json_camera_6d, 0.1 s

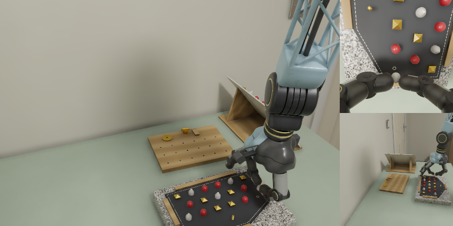R 222 182 799, -4 79 61, -36 -58 73, 6, tips 0 -16 158, 30 95 176, 0 13 160, -30 99 175. Camera 640, 0 -86 -52
{"arm": {"position": [0.222, 0.182, 0.799], "rotation": [-0.932, 0.191, -0.308, -0.360, -0.582, 0.729], "gripper": 0.006, "thumb": [0.000, -0.016, 0.158], "index": [0.030, 0.095, 0.176], "middle": [0.000, 0.013, 0.160], "ring": [-0.030, 0.099, 0.175]}}

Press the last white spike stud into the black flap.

{"arm": {"position": [0.222, 0.189, 0.803], "rotation": [-0.932, 0.191, -0.309, -0.361, -0.582, 0.729], "gripper": 0.000, "thumb": [0.000, -0.004, 0.151], "index": [0.030, 0.095, 0.176], "middle": [0.000, -0.004, 0.150], "ring": [-0.030, 0.099, 0.175]}}
